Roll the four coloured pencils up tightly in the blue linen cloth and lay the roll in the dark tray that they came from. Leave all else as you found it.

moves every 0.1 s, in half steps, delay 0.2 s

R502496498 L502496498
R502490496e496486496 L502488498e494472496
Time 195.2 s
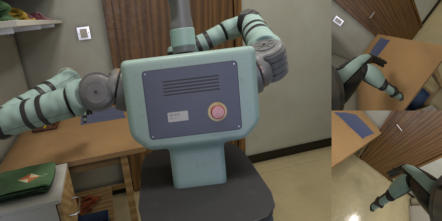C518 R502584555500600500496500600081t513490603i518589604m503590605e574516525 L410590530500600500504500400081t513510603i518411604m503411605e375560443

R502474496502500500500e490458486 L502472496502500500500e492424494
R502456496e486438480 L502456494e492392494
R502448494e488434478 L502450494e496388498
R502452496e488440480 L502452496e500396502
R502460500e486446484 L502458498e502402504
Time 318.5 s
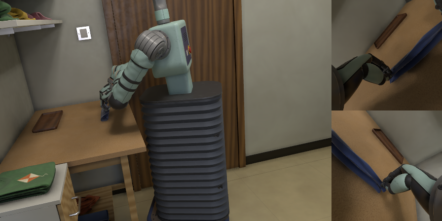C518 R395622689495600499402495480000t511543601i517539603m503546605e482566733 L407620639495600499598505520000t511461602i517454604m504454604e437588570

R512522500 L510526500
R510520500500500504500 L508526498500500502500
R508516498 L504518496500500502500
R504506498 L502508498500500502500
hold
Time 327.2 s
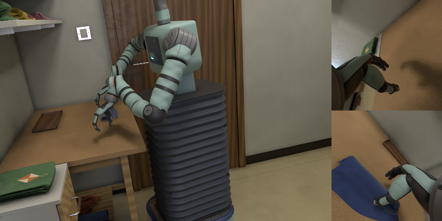C518 R397617662500600500402500480066t512500604i518579606m503578605e446543730 L417614559500600500573500568053t513494604i518428605m504428605e480592520

R512496516 B500500512
R510498516502504500500 B500500511
R508498514500504500500 B500500510
R508496510500504500500 B500500508
R508496508 B500500506
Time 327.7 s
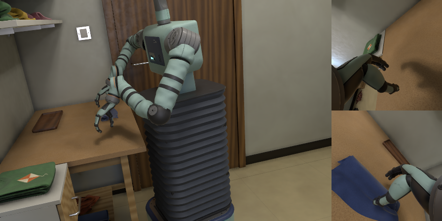C518 R397617662500600500402500480066t512500604i518579606m503578605e443539729 L419614555500600500570500571053t513494604i518428605m504428605e484592519

R506496506 B500500505
R506498504500502500500 B500500504
R504498502
hold
hold
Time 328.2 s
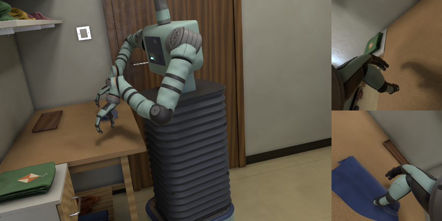C518 R397617662500600500402500480066t512500604i518579606m503578605e442537729 L420614554500600500569500572053t513494604i518428605m504428605e486592519

R502500500
R502520498500502504500
R500538496500502506500
R502540494
R502534496
R502526498500500502500
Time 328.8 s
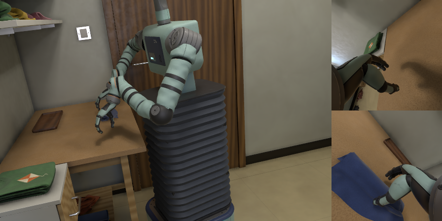C518 R397624662498600500402498481066t512500604i518579606m503578605e445547728 L420614554500600500569500572053t513494604i518428605m504428605e486592519

R504520500
R504510500
hold
hold
Rt501500500
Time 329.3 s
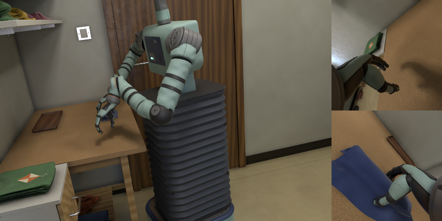C518 R397629662497600500402497481066t512500604i518579606m503578605e447552727 L420614554500600500569500572053t513494604i518428605m504428605e486591519

Rt501504500i500499500m500497500
Rt501509500i500493500m500492500
Rt500513500i500489500m500488500
Rt500513500i500490500m500488500
Rt500512500i500490500m500488500
Rt500511500i500488500m500488500
Rt500510500i500487500m500487500
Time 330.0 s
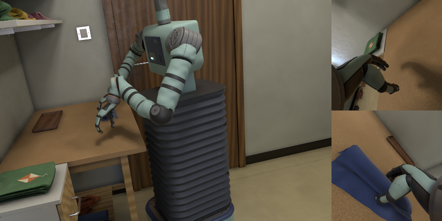C518 R397629662497600500402497481044t512511604i518568606m503566606e447552727 L420614554500600500569500572053t513494604i518428605m504428605e486591519

Rt500510500i500488500m500494500
Rt500511500m500494500
Rt501503499i500495499m500497499
Rt501509498i500491497m500493498
Rt501512497i500489497m500492498
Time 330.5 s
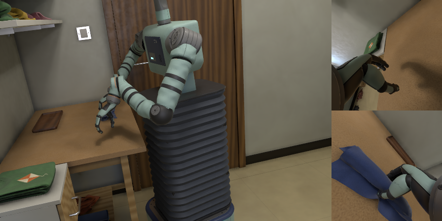C518 R397629661497600500402497481022t512520605i518555607m503554606e447552727 L420614554500600500569500572053t513494604i518428605m504428605e486591519

hold
hold
R502498498
R500488500t501513497
R500474500i499492497
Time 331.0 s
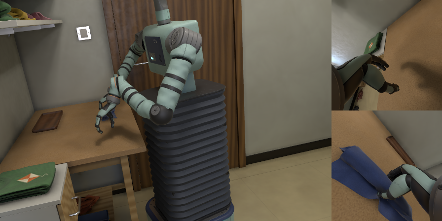C518 R397629662497600500402497481019t512519605i518551606m503551606e447552727 L420614554500600500569500572053t513494604i518428605m504428605e486592519

R502454498
R502440498e480440508
R496434498
R486438498
R460456495
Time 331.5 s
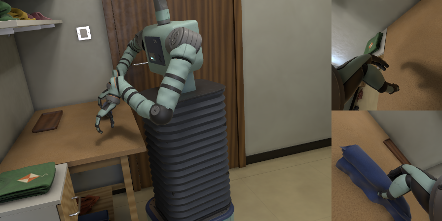C518 R396619662497600500402497481019t512520605i518551606m503551606e443540729 L420614554500600500569500572053t513494604i518428605m504428605e486591519

R432476493
R416488490
R412496490500498500500
R412498492
R414496492500500500500
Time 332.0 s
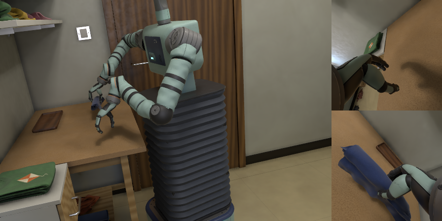C518 R380612660498600500402498481019t512520605i518551606m503551606e434538725 L420614554500600500569500572053t513494604i518428605m504428605e486591519

R414498490500500500500
R414498490
R412498490
R412498490500498500500
R414498490
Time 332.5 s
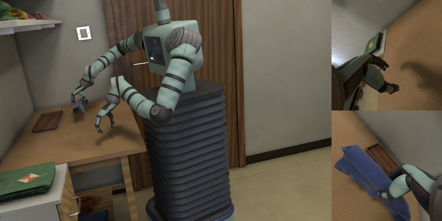C518 R355612658499600500402499480019t512520605i518551606m503551606e423547716 L420614554500600500569500572053t513494604i518428605m504428605e486591519

R414498490
R414500490
R414500492
R412498492
R412498490502498502500
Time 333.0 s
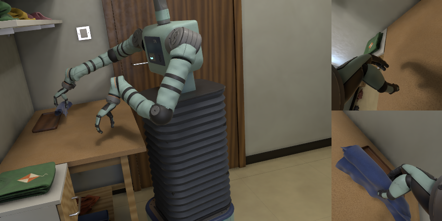C518 R331613655500600499402500479019t512520605i518551606m503551606e411554702 L420614554500600500569500572053t513494604i518428605m504428605e486591519

R412500490
R420500492
R454498495502500502500
hold
hold
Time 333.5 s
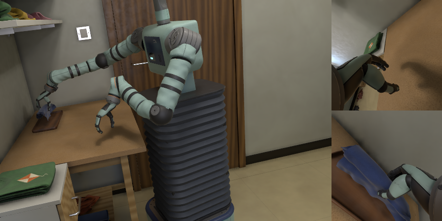C518 R307613653500600499402500478019t512520605i518551606m503551606e399556680 L420614554500600500569500572053t513494604i518428605m504428605e486592519

hold
hold
R502498498
hold
hold
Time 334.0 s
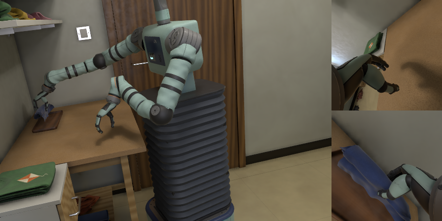C518 R307613653500600500402500478019t512520605i518551606m503551606e399556680 L420614554500600500569500572053t513494604i518428605m504428605e486592519

hold
hold
hold
hold
hold
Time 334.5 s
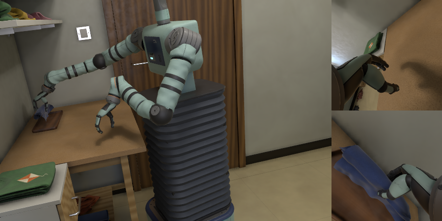C518 R307613653500600500402500478019t512520605i518551606m503551606e399556680 L420614554500600500569500572053t513494604i518428605m504428605e486592519

hold
hold
hold
hold
hold
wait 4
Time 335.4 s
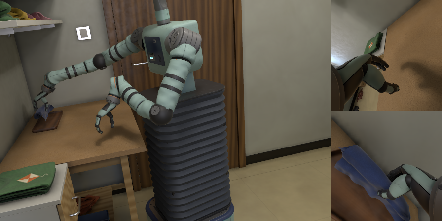C518 R306613653500600500402500478019t512520605i518551606m503551606e399556680 L420614554500600500569500572053t513494604i518428605m504428605e486592519

hold
hold
hold
hold
hold
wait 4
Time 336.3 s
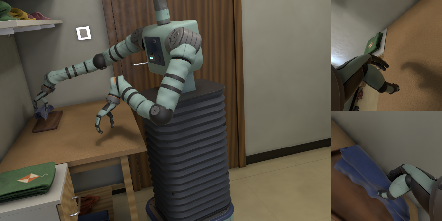C518 R306613653500600500402500478019t512520605i518551606m503551606e399556680 L420614554500600500569500572053t513494604i518428605m504428605e486592519

hold
hold
hold
hold
hold
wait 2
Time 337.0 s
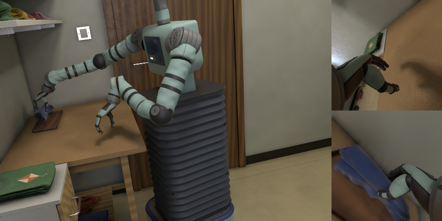C518 R306613653500600500402500478019t512520605i518551606m503551606e399556680 L420614554500600500569500572053t513494604i518428605m504428605e486592519

hold
hold
hold
hold
hold
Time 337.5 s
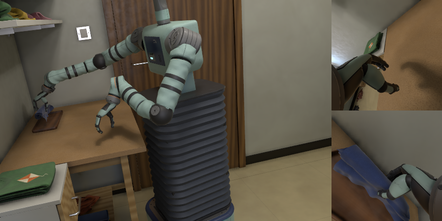C518 R306613653500600500402500478019t512520605i518551606m503551606e399556680 L420614554500600500569500572053t513494604i518428605m504428605e486592519

hold
hold
hold
hold
hold
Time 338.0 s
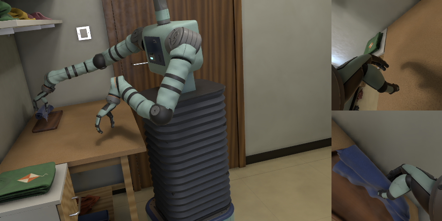C518 R306613653500600500402500478019t512520605i518551606m503551606e399556680 L420614554500600500569500572053t513494604i518428605m504428605e486592519

hold
hold
hold
hold
hold
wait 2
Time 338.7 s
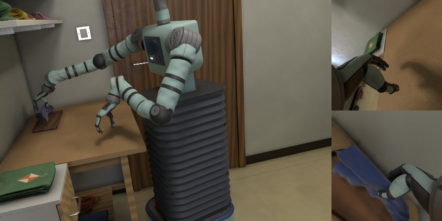C518 R306613653500600500402500478019t512520605i518551606m503551606e399556680 L420614554500600500569500572053t513494604i518428605m504428605e486592519

hold
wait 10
R500512496500502500500
R500528494
R508530496500502500500
R518524500
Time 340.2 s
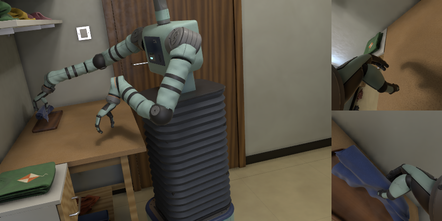C518 R306616653500600500402500479019t512520605i518551606m503551606e398557677 L420614554500600500569500572053t513494604i518428605m504428605e486592519

R524522502
R526518505
R526516505
R524516504
R522514502
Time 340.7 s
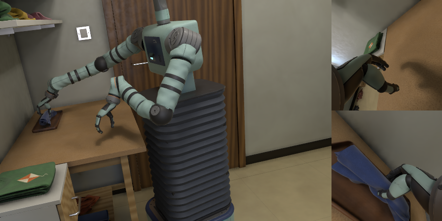C518 R311624653500600500402500480019t512520605i518551606m503551606e402561681 L420614554500600500569500572053t513494604i518428605m504428605e486592519

R518510502
R512504500
hold
hold
R504494500
